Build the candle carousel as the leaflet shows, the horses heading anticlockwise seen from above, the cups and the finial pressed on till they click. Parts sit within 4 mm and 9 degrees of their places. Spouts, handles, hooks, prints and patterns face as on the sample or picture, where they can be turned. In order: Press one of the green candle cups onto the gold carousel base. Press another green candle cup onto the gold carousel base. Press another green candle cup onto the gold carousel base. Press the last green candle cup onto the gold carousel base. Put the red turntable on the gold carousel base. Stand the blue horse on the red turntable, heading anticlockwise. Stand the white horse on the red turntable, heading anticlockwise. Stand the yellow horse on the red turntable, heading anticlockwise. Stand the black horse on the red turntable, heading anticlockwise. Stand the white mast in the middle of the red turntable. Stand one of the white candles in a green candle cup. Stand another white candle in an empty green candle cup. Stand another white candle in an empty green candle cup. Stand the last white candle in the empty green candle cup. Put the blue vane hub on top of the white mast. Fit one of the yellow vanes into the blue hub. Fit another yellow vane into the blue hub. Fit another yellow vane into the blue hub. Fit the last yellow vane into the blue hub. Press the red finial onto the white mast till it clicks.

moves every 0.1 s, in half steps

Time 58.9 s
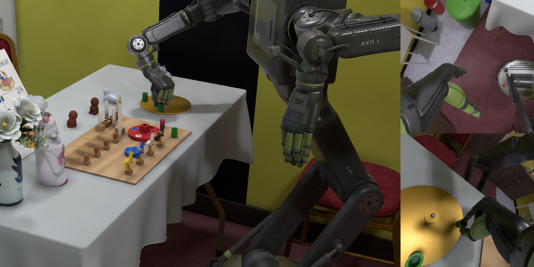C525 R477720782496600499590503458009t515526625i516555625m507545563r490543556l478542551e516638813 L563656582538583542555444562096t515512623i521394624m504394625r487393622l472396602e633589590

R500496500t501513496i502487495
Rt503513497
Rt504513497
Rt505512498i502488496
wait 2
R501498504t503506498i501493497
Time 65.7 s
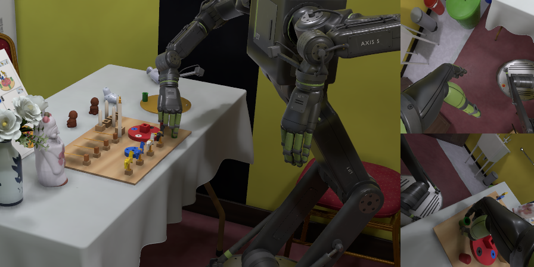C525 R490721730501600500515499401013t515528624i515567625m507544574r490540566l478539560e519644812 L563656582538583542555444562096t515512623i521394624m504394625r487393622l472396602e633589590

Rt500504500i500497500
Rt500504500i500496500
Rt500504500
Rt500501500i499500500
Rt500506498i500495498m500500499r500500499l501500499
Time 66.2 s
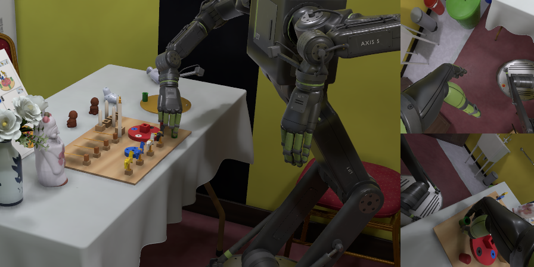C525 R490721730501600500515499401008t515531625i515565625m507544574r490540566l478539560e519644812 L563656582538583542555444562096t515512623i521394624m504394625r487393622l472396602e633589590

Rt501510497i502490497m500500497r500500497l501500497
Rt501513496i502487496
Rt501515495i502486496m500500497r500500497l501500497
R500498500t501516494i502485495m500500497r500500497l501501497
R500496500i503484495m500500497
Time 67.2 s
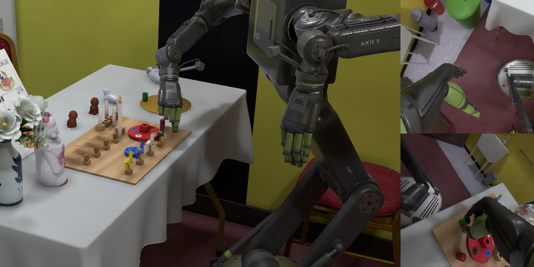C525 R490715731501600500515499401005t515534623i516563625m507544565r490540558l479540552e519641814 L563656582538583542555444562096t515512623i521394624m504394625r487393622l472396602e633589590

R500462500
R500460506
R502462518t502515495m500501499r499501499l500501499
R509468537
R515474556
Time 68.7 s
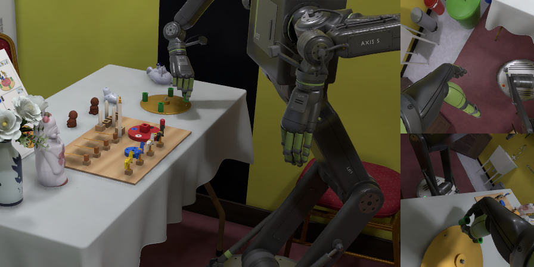C525 R498713790501600497533497406006t515534623i516563625m507545563r490543556l478542551e529606823 L563656583537583542555444562096t515512623i521394624m504394625r487393622l472396602e633589590

R507512566
R505516546503498499500
R502518526
R500518513
R499512502
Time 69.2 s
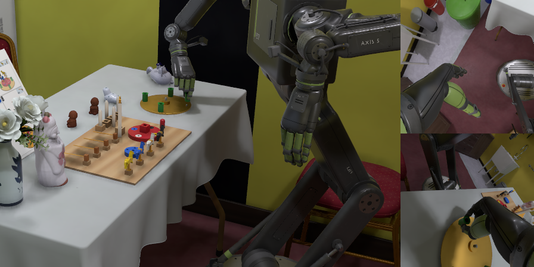C525 R498717800502600498533497406006t515534623i516563625m507545563r490543556l478542551e528609823 L563656583538583542555444562096t515512623i521394624m504394625r487393622l472396602e633589590

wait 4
R498498499
hold
R499498497
R499498497
Rt503515495i502483494
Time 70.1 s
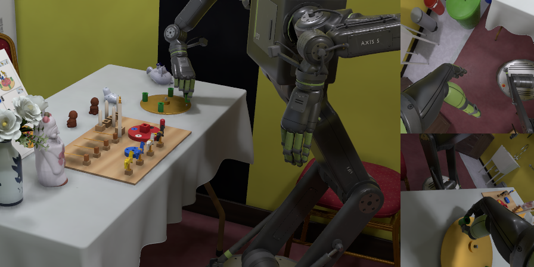C525 R498717799502600498533498406006t515534623i516563625m507545563r490543556l478542551e528610823 L563656583538583542555444562096t515512623i521394624m504394625r487393622l472396602e633589590

hold
hold
hold
hold
hold
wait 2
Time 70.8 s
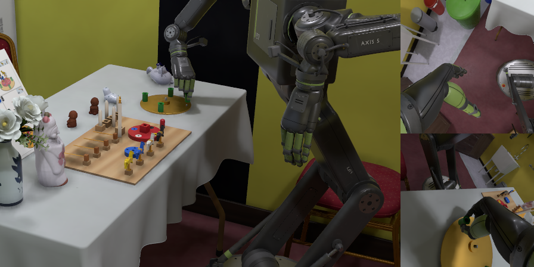C525 R498717799502600498533498406006t517533624i516563625m507545563r490543556l478542551e528610823 L563656583538583542555444562096t515512623i521394624m504394625r487393622l472396602e633589590

R496500499497500501500
R496502499497500503500
R496506499
R498508499
R498508499t500515495
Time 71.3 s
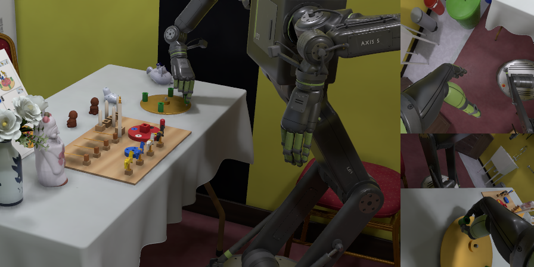C525 R498719799500600497534497406006t517533624i516563625m507545563r490543556l478542551e528611823 L563656583538583542555444562096t515512623i521394624m504394625r487393622l472396602e633589590

R498508499
R499510497
R501510498
R500510500
R498510499
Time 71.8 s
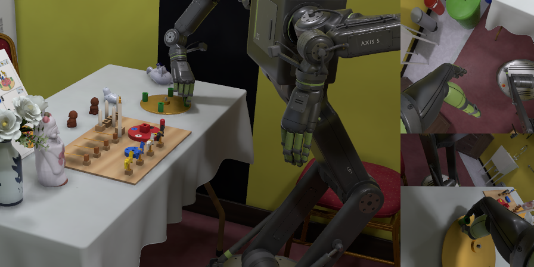C525 R498722799500600497533497406006t516533624i516563625m507545563r490543556l478542551e528613823 L563656583538583542555444562096t515512623i521394624m504394625r487393622l472396602e633589590

R498510499
R498498499t501517495i503482494
R500494500
hold
hold
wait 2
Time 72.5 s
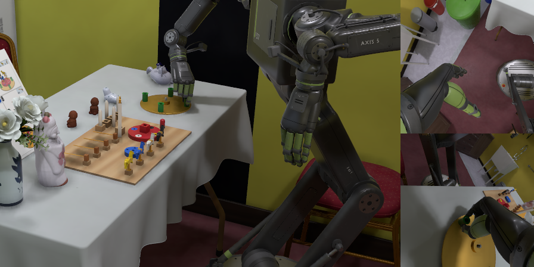C525 R498722799500600497533497406006t515533624i515563625m507545563r490543556l478542551e528614823 L563656583538583542555444562096t515512623i521394624m504394625r487393622l472396602e633589590

Rt501511496i501488496
Rt500503499i500497499
Rt500498500i500502500
Rt500497500i501503500
Rt500491500i500506500m500500501r500499501l500500501
R499498497t500483500i500517500m500499505r500498504l500499504
Ri500513500m500499506l500499503
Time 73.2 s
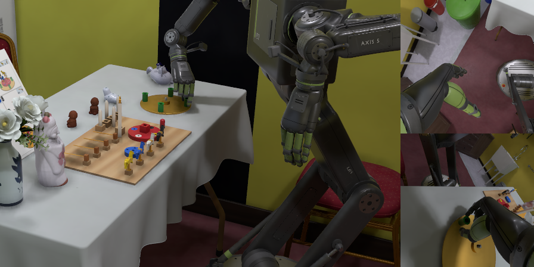C525 R498722799500600497533497406026t515520624i515577625m507544566r490541558l478541553e528614823 L563656583538583542555444562096t515512623i521394624m504394625r487393622l472396602e633589590

Ri500506500m499500506r500499506l501498505
Rt500497500m499500506l500500503
Rm500500505r500500504l500500503
Rr500500502
R498498499r500500502l501500501
R498496499l501500501
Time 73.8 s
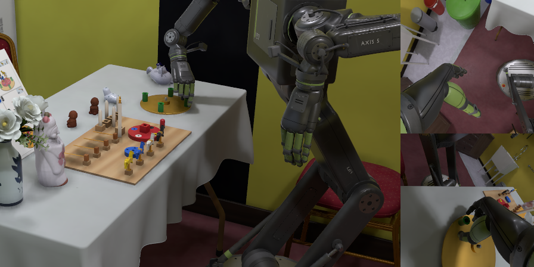C525 R498722799500600497533497406032t515514624i515579625m507544574r490541564l478540558e528613823 L563656583538583542555444562096t515512623i521394624m504394625r487393622l472396602e633589590

R498490499
R499482497r500499501l500499501
R499472497
R498462499
R496450499500504500500
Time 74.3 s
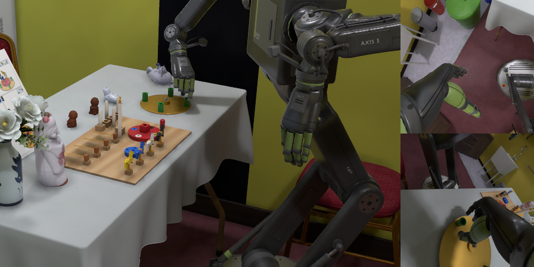C525 R498716799500600497534497406032t515514624i515579625m507544574r490540566l478539559e529608823 L563656583538583542555444562096t515512623i521394624m504394625r487393622l472396602e633589590

R493440496500510500500
R486434491500520500500
R479434487500530500500
R475438485500536500500e525452496
R472444484500536500500e532466498
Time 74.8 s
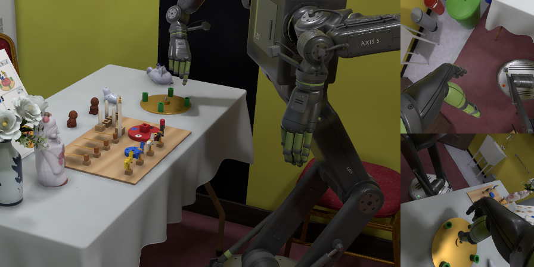C525 R494699797500600498513498401032t515514624i515579625m507544574r490540566l478539559e533594822 L563656583538583542555444562096t515512623i521394624m504394625r487393622l472396602e633589590

R470448481500536500500e538474500
R470448481500538500500e538480500
R470446483500538500500e538484500
R471446486500536500500e540484499
R475446494500536500500e541484497
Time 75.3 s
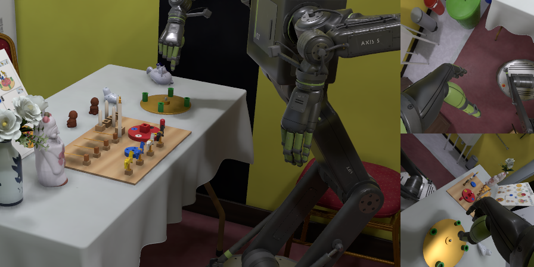C525 R486685793499600498479498402032t515514624i515579625m507544574r490540566l478539559e543588822 L563656583538583542555444562096t515512623i521394624m504394625r487393622l472396602e633589590

R480446504500536500500e546486496
R489446520498538499500e552488497
R495450532498538499500e556490496
R502454539500536500500e555494493
R505454540501536498500e558496490
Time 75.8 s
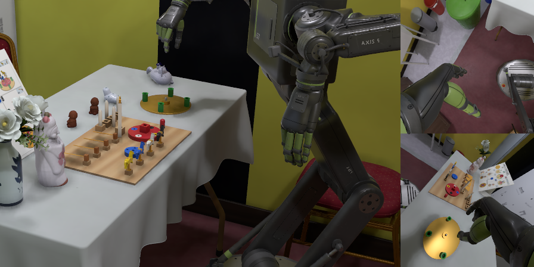C525 R483673798499600498450498414032t515514624i515579625m507544574r490540566l478539559e557585820 L564656582537583542555444562096t515512623i521394624m504394625r487393622l472396602e633589590

R507448536501536498500e559496488
R507442530500532500500e557496488
R503442522500524500500e544494488
R500448513500516500500e527490488
R498460506e518492491
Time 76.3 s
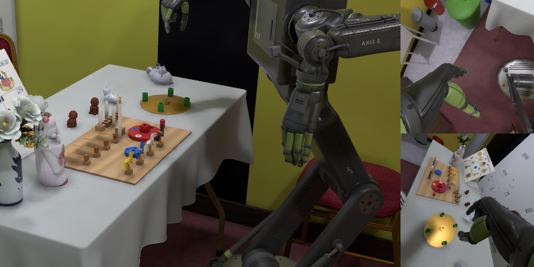C525 R485657806499600499427498432032t515514624i515579625m507544574r490540566l478539559e570583817 L564656583537583542555444562096t515512623i521394624m504394625r487393622l472396602e633589590

R499474502e512498496
R498488499501500498500e509502499
hold
R498500499500500500500
hold
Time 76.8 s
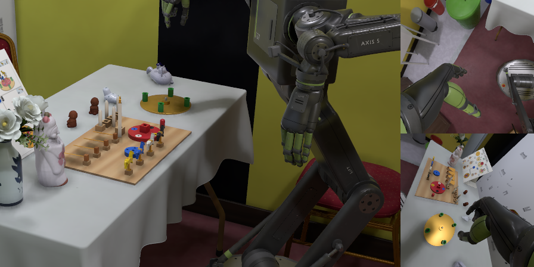C525 R485654806499600499426499432032t515514624i515579625m507544574r490540566l478539559e571583817 L563656583538583542555444562096t515512623i521394624m504394625r487393622l472396602e633589590

B500501500
B502506500
B506516500
B510526499
B512536499
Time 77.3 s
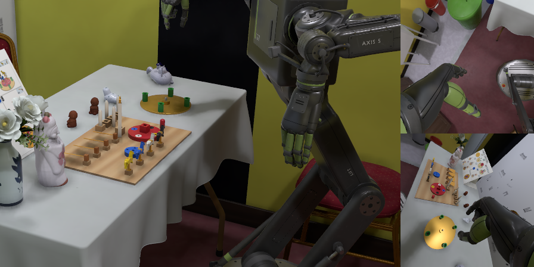C525 R485654802499600498426498433032t515514624i515579625m507544574r490540566l478539559e571583811 L563656577537583541555444562096t515512623i521394624m504394625r487393622l472396602e632589583

B515544499
B518551499
B520556498
B521560498
B522562498
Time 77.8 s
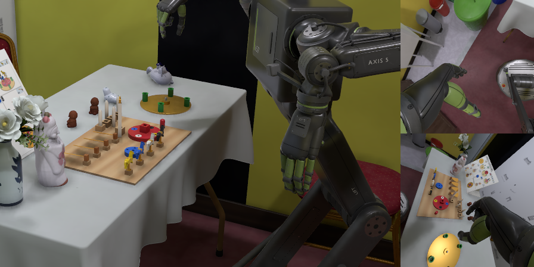C525 R482654772499600499426499433032t515514624i515579625m507544574r490540566l478539559e569583781 L559656547538583541556444561096t515512623i521394624m504394625r487393622l472396602e629589554

B522562499
B521561498
B520558498
B519554498
B517549499
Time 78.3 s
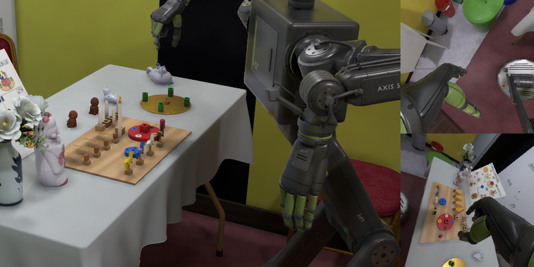C525 R480653738499600499425499433032t515514624i515579625m507544574r490540566l478539559e566583747 L555657513538583541556444561096t515512623i521394624m504394625r487393622l472396602e625589520

B515541499
B512532500
B508523500
B504513500
hold
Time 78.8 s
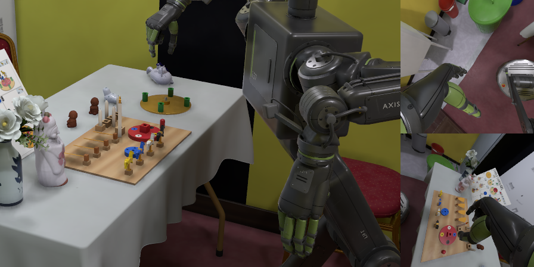C525 R478654721499600499425499434032t515514624i515579625m507544574r490540566l478539559e564584731 L553657496538583541556444561096t515512623i521394624m504394625r487393622l472396602e623589503

hold
hold
hold
hold
R498488495
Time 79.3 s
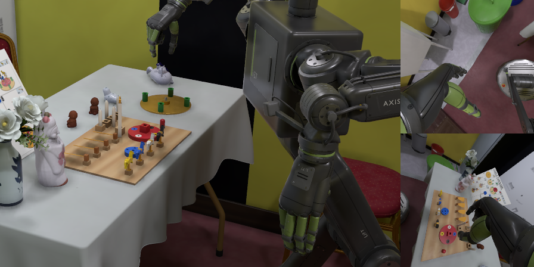C525 R478654722499600499425499434032t515514624i515579625m507544574r490540566l478539559e564583731 L553656497538583541556444561096t515512623i521394624m504394625r487393622l472396602e623589503

R498476499 L499500497
R501462504500502500500e516506497
R502448511500506500500e522512497
R506432521500510500500e525514496
R506420525500516500500e523512495
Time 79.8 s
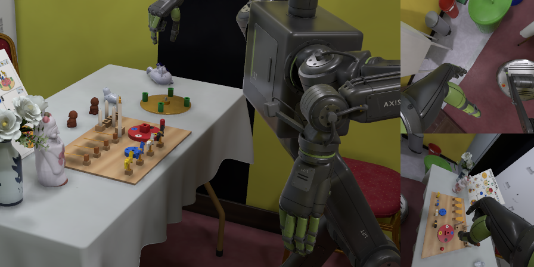C525 R479642724499600499423499437032t515514624i515579625m507544574r490540566l478539559e569585730 L553656497538583541556444561096t515512623i521394624m504394625r487393622l472396602e623589503

R509420530500522500500e521510494
R508430532499522497500e516508497
R507450536501520498500e508512501
R503472535500518500500
R500500532500516500500
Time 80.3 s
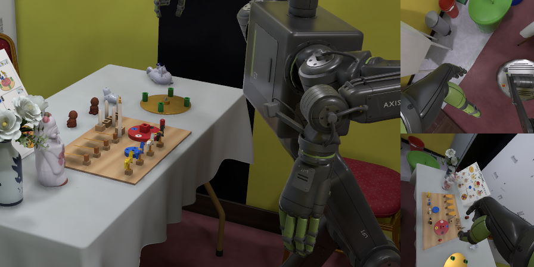C525 R481627733499600499412499452032t515514624i515579625m507544574r490540566l478539559e572588729 L553656496538583541556444561096t515512623i521394624m504394625r487393622l472396602e623589503

R497526527501516498500
R493552521501522498500
R489572515500526500500
R485588507502532501500
R480596502502534501500
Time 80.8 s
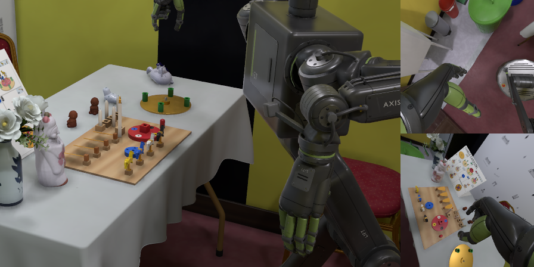C525 R479642739500600500404500473032t515514624i515579625m507544574r490540566l478539559e574588729 L553656497538583541556444561096t515512623i521394624m504394625r487393622l472396602e623589503

R480600497500536500500e479474499
R477600492500536500500
R478592490503534499500
R479582488502530501500e427452505
R482566490502524501500e422456501
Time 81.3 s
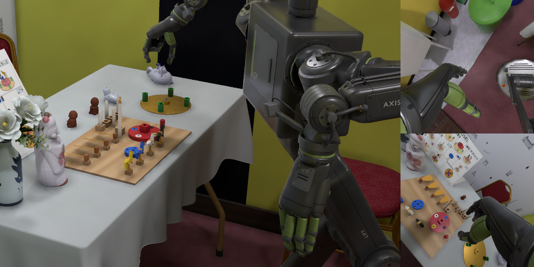C525 R474668738500600500400500505032t515514624i515579625m507544574r490540566l478539559e561578730 L553656497538583541556444561096t515512623i521394624m504394625r487393622l472396602e623589503

R486548491500516500500e425462498
R491534489498512499500e453486501
R494528492500512500500e486514510
R495528496500512500500e511542518
R491528497499512502500e518554523
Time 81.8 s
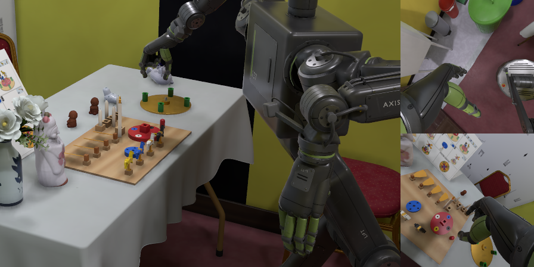C525 R472678735501600500402501517032t515514624i515579625m507544574r490540566l478539559e551578731 L553656496538583541556444561096t515512623i521394624m504394625r487393622l472396602e623589503

R489530496500512500500e514554522
R486552491500518500500e504572525
R482582485500528500500e486598529
R476592483502528501500e470598526
R476590483502524501500
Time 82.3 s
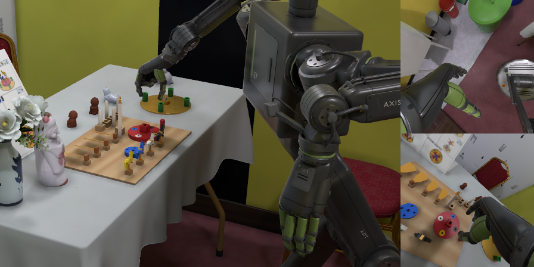C525 R469695733500600499407500536032t515514624i515579625m507544574r490540566l478539559e549599738 L553656497538583541556444561096t515512623i521394624m504394625r487393622l472396602e623589503

R482578485501516498500
R487564489500508500500
R494546494502504501500
R498530495
R499514497
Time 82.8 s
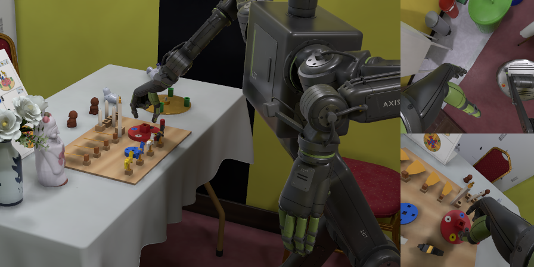C525 R466711730500600500410500543032t515514624i515579625m507544574r490540566l478539559e538609740 L553656497538583541556444561096t515512623i521394624m504394625r487393622l472396602e623589503

R498504499
hold
hold
R499510502498500499500t500505500i500495500
R501522504
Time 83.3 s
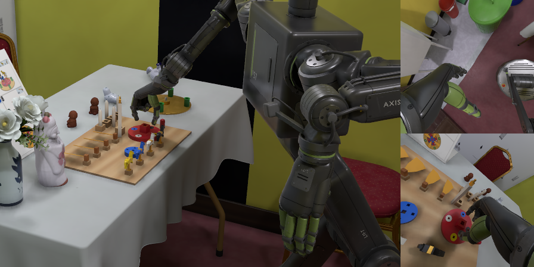C525 R466714731500600499410501543028t515517624i515576625m507544574r490540566l478539559e537610740 L553656497538583541556444561096t515512623i521394624m504394625r487393622l472396602e623589503

R499530504t500505500
R497532501t500504500i500496500
R498524499t500504500i500496500
R499512497t500504500i500496500
Rt500504500i500496500
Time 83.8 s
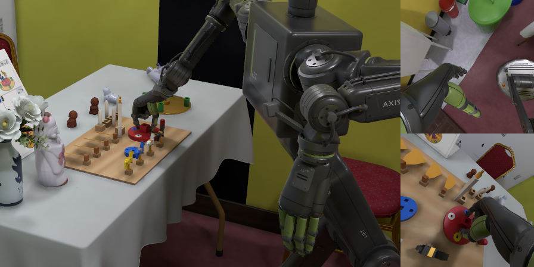C525 R466720731500600499410501543019t515523624i516570625m507544574r490540566l478539559e532612739 L553656497538583541556444561096t515512623i521394624m504394625r487393622l472396602e623589503

Rt500504500i500496500
Rt500504500i500496500
Rt500504500i500496500
Rt500504500i500496500
Rt500504500i500496500
Rt500503499i500497499
